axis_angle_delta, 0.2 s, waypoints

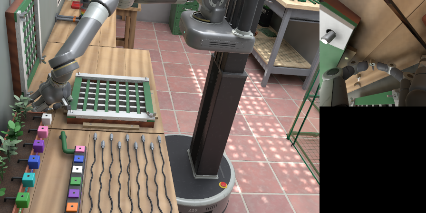R 701 289 792, 25 -33 -91, 83 56 3, 20, tips 0 -23 158, 30 125 157, 0 20 160, -30 122 160. Base. Camera 484 1468 1600, -16 -83 -54, -99 10 13

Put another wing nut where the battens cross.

position: 0.0 0.0 0.0; rotation: 0.56 -0.29 0.78 0.1; gripper: 1.5; thumb: 0.0 0.4 0.0; index: 0.0 0.1 0.0; middle: 0.0 -0.4 0.0; ring: 0.0 0.3 -0.3
base: 0.0 0.0 0.0
